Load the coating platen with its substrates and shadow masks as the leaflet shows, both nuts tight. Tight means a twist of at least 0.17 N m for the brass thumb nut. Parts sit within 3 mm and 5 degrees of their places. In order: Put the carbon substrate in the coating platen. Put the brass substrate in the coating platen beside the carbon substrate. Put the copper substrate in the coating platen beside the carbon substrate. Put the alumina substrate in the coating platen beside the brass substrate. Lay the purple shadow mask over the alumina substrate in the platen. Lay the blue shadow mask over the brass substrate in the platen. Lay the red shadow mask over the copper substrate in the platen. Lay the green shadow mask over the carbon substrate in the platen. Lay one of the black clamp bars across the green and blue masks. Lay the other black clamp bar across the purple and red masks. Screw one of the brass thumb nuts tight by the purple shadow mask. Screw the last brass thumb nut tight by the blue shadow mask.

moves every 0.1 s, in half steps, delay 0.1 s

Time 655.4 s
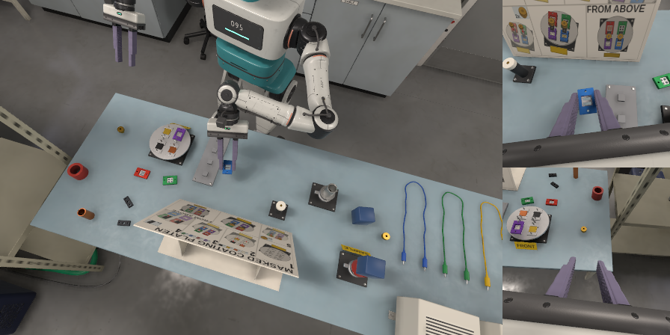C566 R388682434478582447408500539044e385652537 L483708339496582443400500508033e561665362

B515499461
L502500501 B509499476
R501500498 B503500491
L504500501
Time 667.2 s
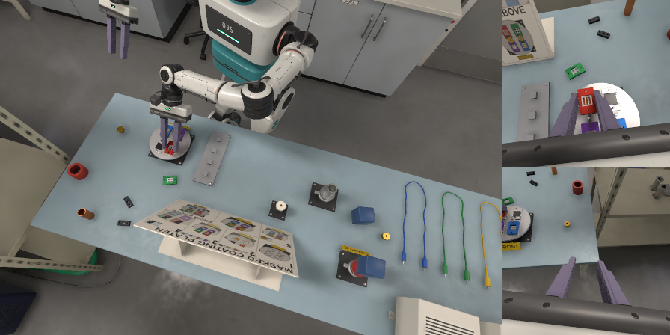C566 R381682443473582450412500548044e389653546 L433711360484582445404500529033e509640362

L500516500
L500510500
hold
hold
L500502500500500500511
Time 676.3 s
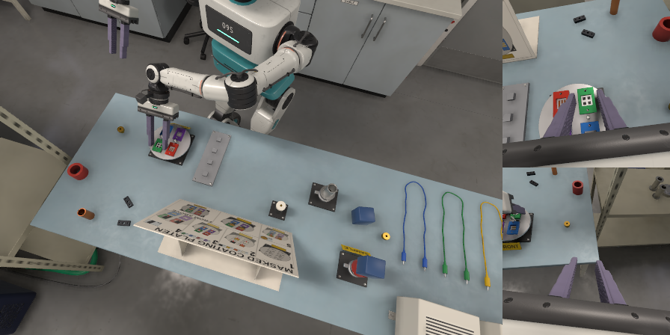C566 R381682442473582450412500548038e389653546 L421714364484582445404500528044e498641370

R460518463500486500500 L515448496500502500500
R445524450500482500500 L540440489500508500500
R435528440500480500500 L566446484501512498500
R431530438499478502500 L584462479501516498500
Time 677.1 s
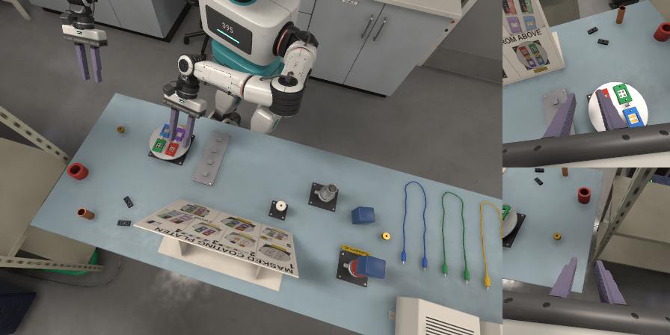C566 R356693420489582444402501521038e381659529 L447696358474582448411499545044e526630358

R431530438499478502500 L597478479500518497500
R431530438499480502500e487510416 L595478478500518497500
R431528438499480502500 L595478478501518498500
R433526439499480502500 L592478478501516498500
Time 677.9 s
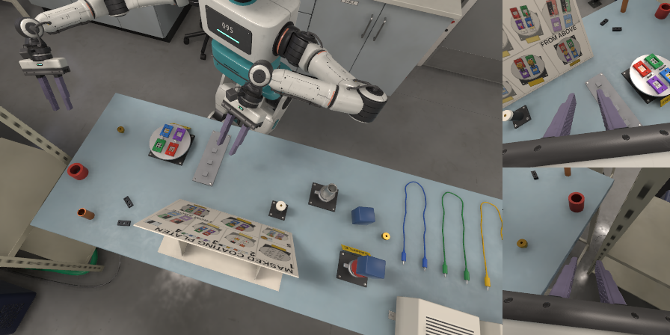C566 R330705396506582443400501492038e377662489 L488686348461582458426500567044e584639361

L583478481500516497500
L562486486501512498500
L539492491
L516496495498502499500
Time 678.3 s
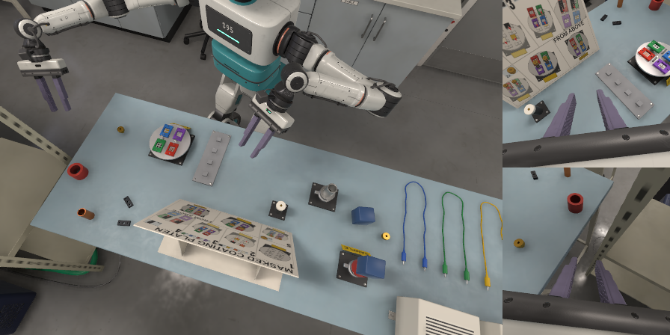C566 R329705396505582442400500491038e378662487 L504682344457582462433499574044e604650374

hold
hold
hold
hold
hold
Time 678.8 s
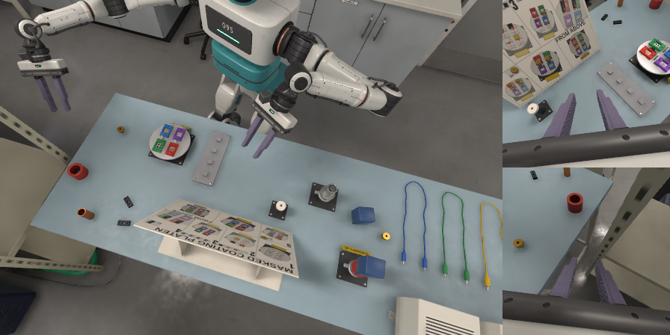C566 R329705396505582442400500491038e378662487 L505681344457582461434500575044e605652375

R501500498
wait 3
B500500503
B500500512
B500500526
R501500498 L503500500 B500500540
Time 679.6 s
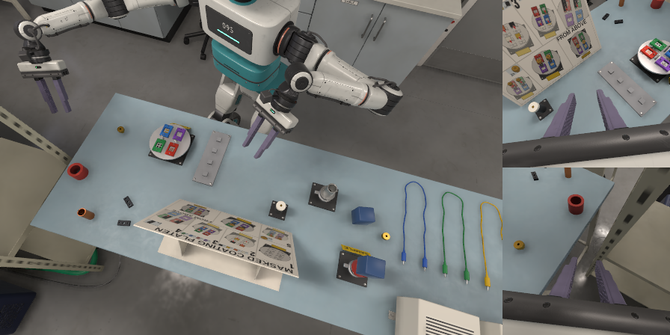C566 R330705393506582442401500490038e378662485 L507681344458582461433501574044e606651377

R502500497 B500500551
L503500500 B500500560
R501500498 B500500567
B500500572
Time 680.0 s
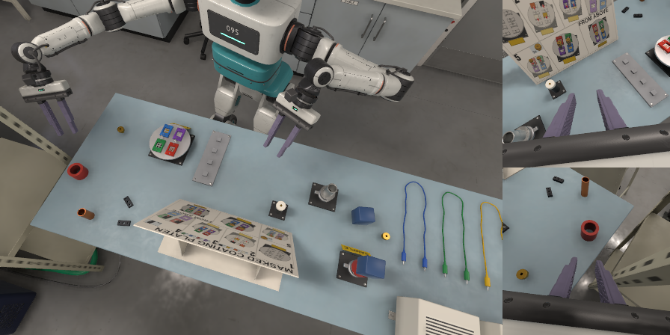C566 R345705367515582444403500475038e378662465 L527681345464582455422500563044e620652393

B500500573
B500500570
B500500565
R500500500500500500500 B500500558
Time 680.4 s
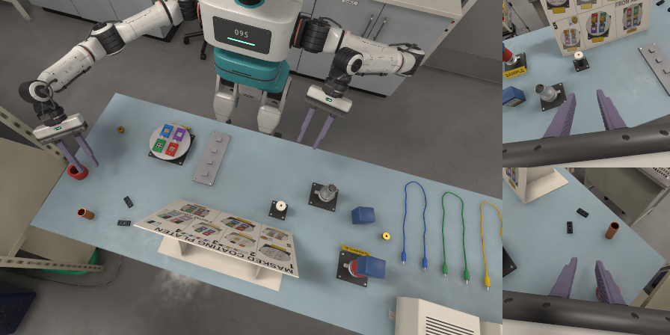C566 R373705333526582449411500454038e383662437 L555681353475582448410500544044e636652419

R500500500 B500500548
R499500502 B500500535
R496500502 B500500521
L497500500
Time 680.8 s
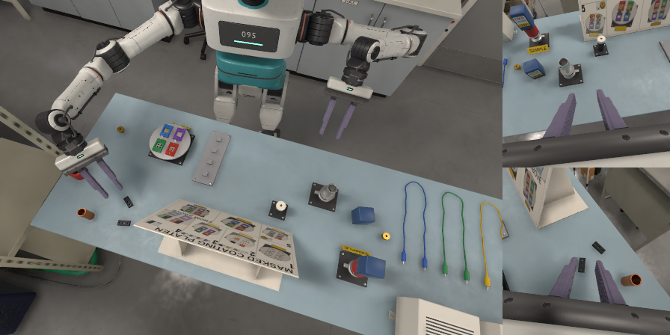C566 R396705315534582454419500441038e391662418 L573681361483582445405500530044e643652439

R496500502 L496500499
hold
hold
hold
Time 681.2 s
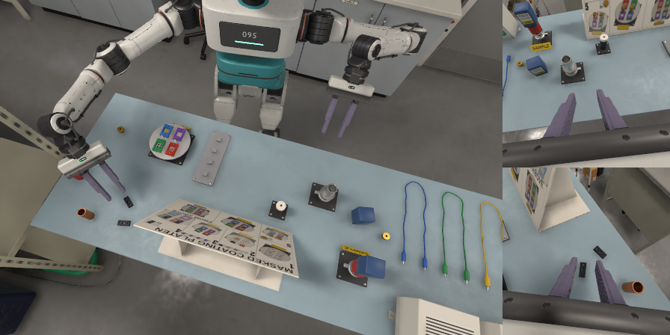C566 R397705314534582454420500440038e391662417 L574681362483582445404500529044e643652440

R504524498
R509550494500498500500
R513570492
R512576494500498500500
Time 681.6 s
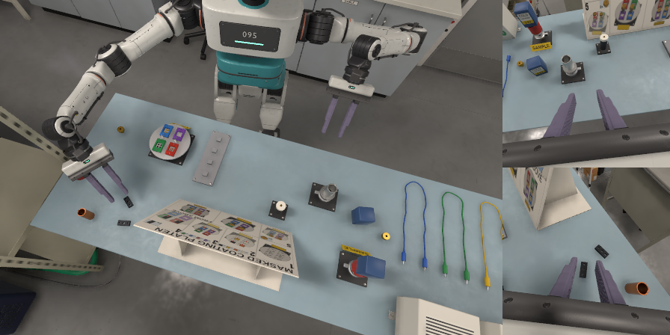C566 R398710313535582454420500440038e391664417 L574681362484582445404500529044e643652440

R507564497
R502544497
R501520498
R500506500
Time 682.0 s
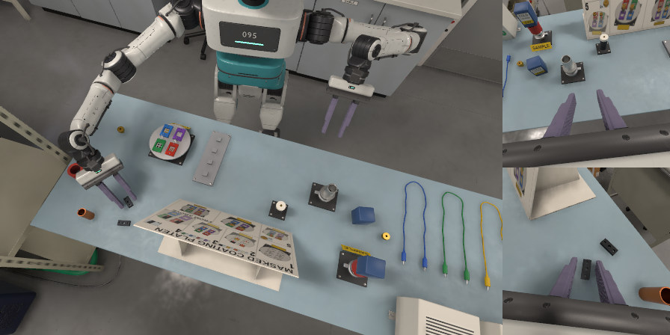C566 R400724312535582454421500439038e394670416 L574681362484582445404500529044e643652440

hold
hold
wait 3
R497500500
hold
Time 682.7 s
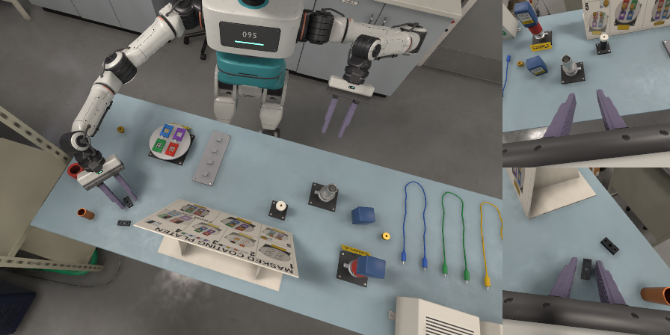C566 R400725312535582454421500439038e394670416 L574681362484582445404500529044e643652440

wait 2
R501500498500500500462
hold
R502500501
hold
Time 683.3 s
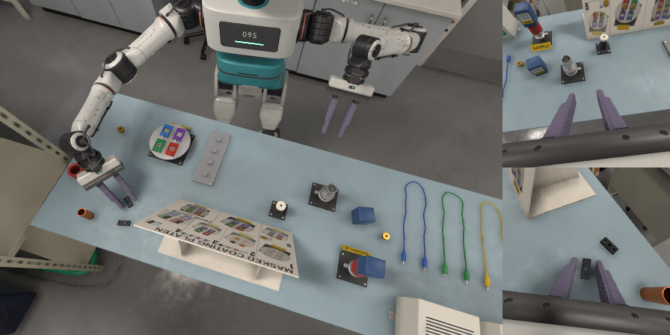C566 R400725312535582454421500439038e394670416 L574681362484582445404500529044e643652440

hold
hold
hold
hold
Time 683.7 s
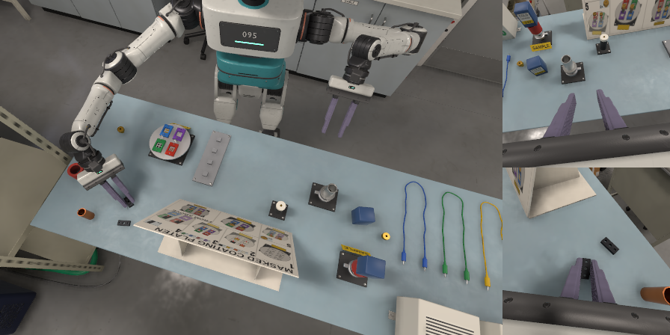C566 R400725312535582454421500439017e394670416 L574681362484582445404500529044e643652440

R500488500
R500466503
R505454514500506500500
R513460534500516500500
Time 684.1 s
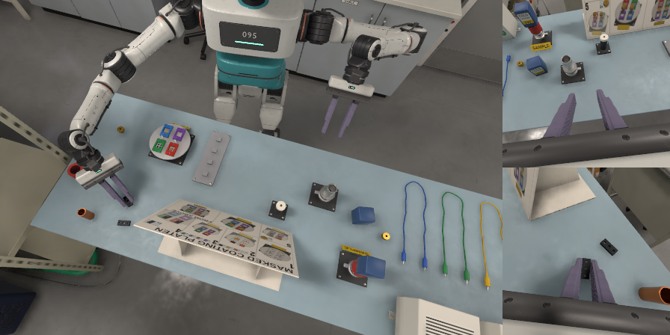C566 R400721312535582454421500439017e393669417 L574681362484582445404500529044e643652440

R518468547500522500500
R524468559501526498500
R533466571501532498500
R537468581501536498500
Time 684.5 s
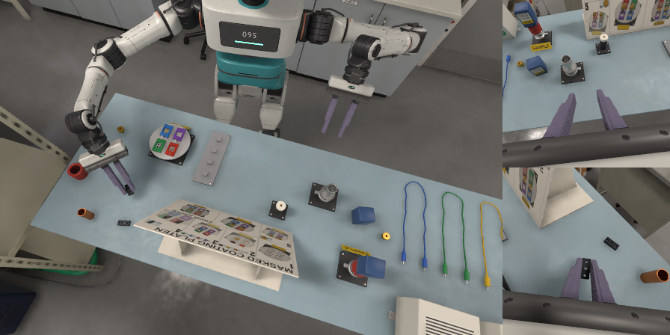C566 R403713322527582449412499453017e381668431 L574681362483582445404500529044e643652440

R537468586501536498500
R535466587501538498500
R535466587501538498500
R535464587501538498500
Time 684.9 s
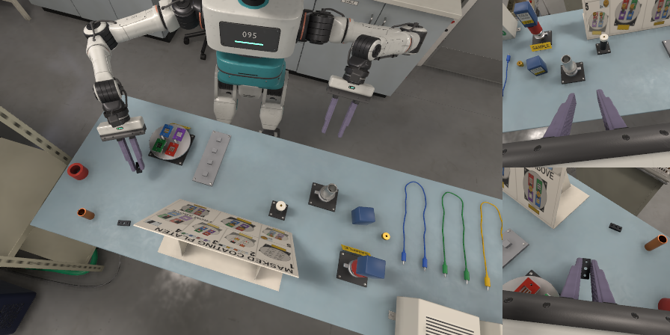C566 R411706340511582443402499480017e374663447 L574681362483582445404500529044e643652440

R535464587501540498500
R534468586503540500500
R532474585503538500500
R529490573503534500500
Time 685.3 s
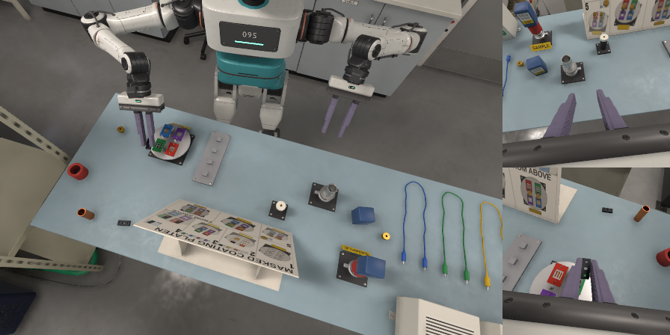C566 R418699360495582442400500509017e372660452 L574681362484582445404500529044e643651440

R520522547503524500500
R512542524502512501500
R505546514500504500500
R503532507
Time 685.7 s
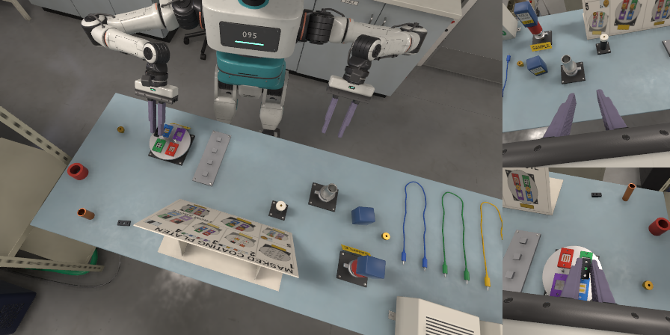C566 R423702371484582445404500528017e373662450 L574681362484582445404500529044e643651440

R500514503
R500504500
hold
hold
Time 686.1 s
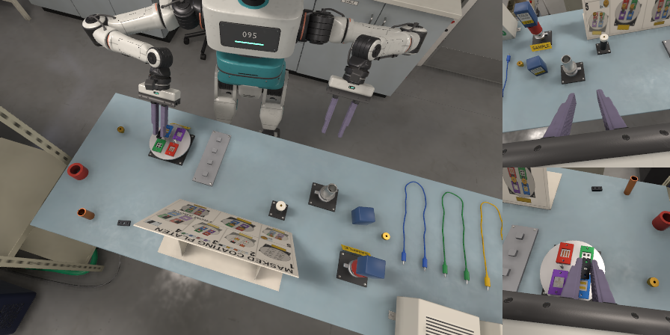C566 R423706372484582445404500528017e372663451 L574681362484582445404500529044e643651440

R500504497500502500500
R501508496
R502512497
R501514498
R500514500
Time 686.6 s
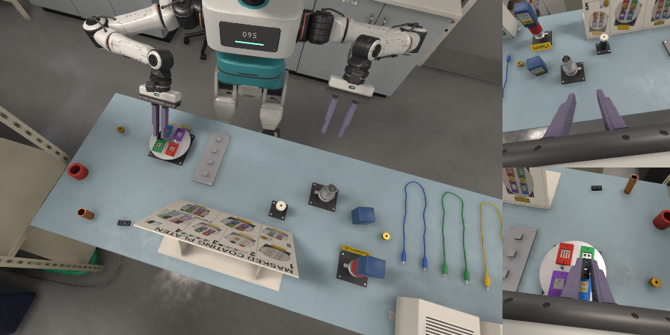C566 R423708371484582445404500529017e373663450 L574681362484582445404500529044e643652440

R500520500
R500516500
R500510500
hold
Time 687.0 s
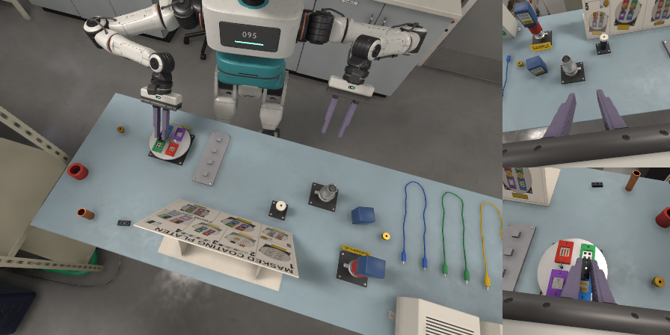C566 R423711372483582445404500529017e373664451 L574681362484582445404500529044e643652440

R500502500
hold
hold
R500502500500500500521
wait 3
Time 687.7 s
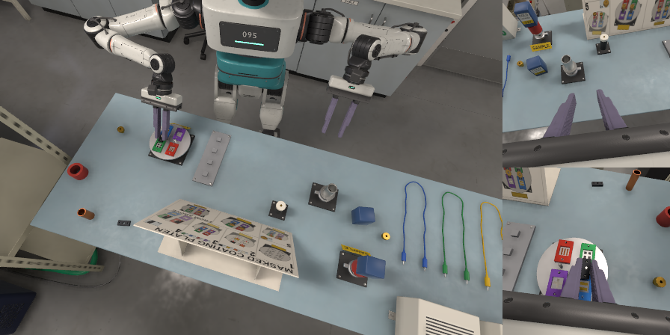C566 R423712372483582445404500529026e373665451 L574681362484582445404500529044e643652440

hold
hold
R498488499e504490495
R500468497e499482494
R490458490504510498500
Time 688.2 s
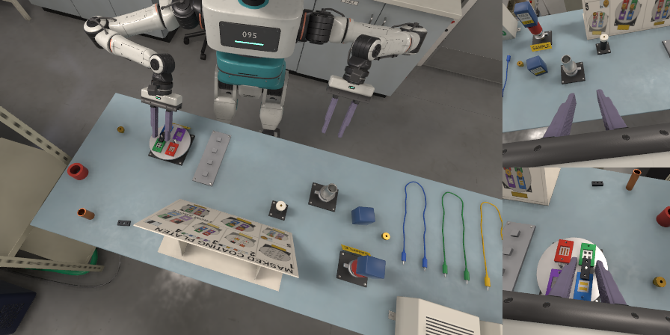C566 R423711371483582445404500529038e373664451 L574681362484582445404500529044e643651440

R471462482509526494500
R459476475513536492500
R454494472515542493500
R452504470515544493500
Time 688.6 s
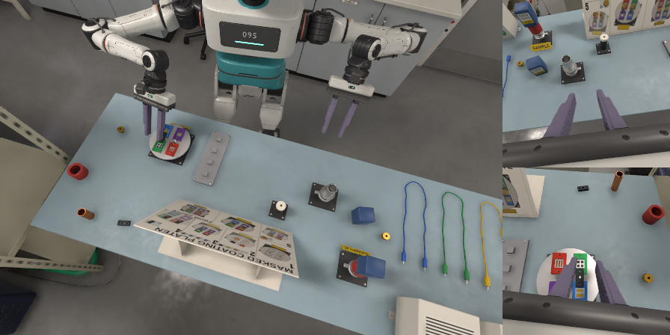C566 R418703368478586453410501544038e374662445 L574681362484582445404500529044e643652440

R454508469514542491500
R454508469513544489500
R452508468511546488500
R453508466509546487500
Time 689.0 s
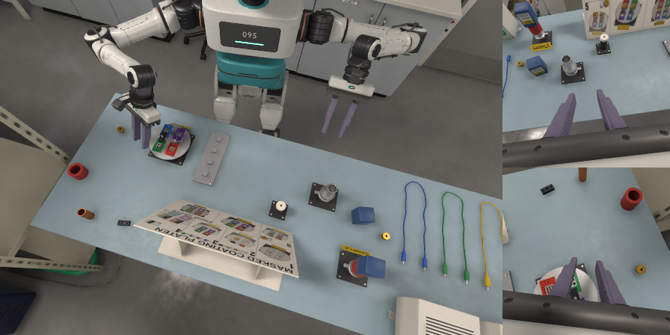C566 R407705361472592472430501571038e378663435 L574681362484582445404500529044e643652440

R453508466508546486500
R453508466508546486500
R454506464506546485500
R454506462505548484500
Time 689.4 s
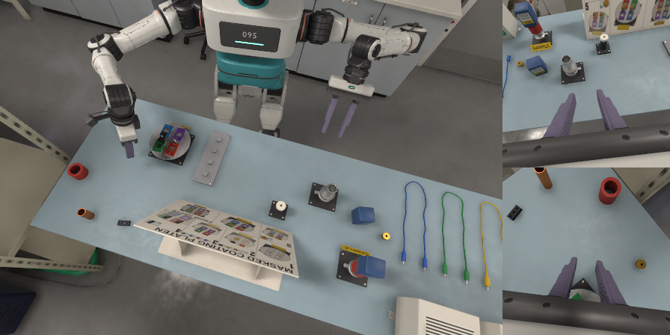C566 R397707354476596489460500591038e383663427 L574681362484582445404500529044e643652440

R453506459503550482500
R453508459500550483500
R455512457499548484500
R463520466499538487500
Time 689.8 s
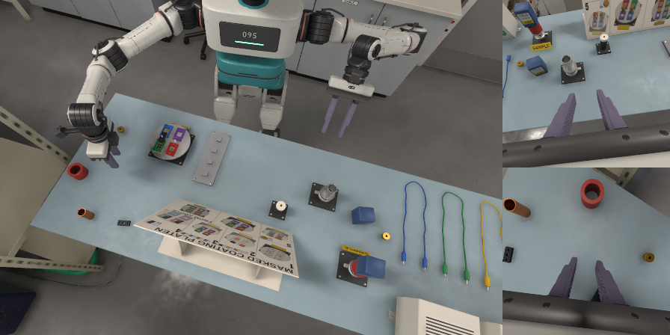C566 R387708345488599500496500600038e390661418 L574681362484582445404500529044e643652440

R478530479497522493500
R490528490497508498500
R494514498
hold
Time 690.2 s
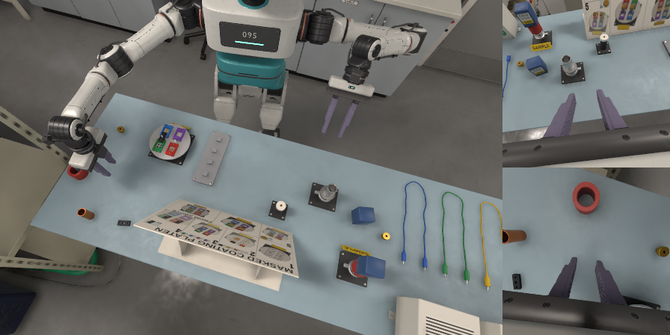C566 R382713341495600501516500599038e395660413 L574681362484582445404500529044e643652440

hold
hold
B504500502
B516500509
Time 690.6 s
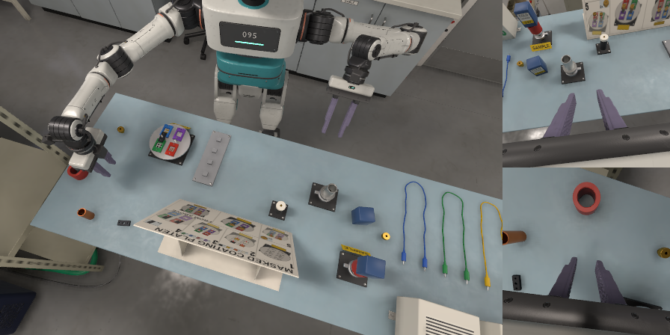C566 R382714340495600501515500599038e395661413 L574681362484582445404500529044e643652440

B532500518
B545501525
R504504495 B551502528
B550501528
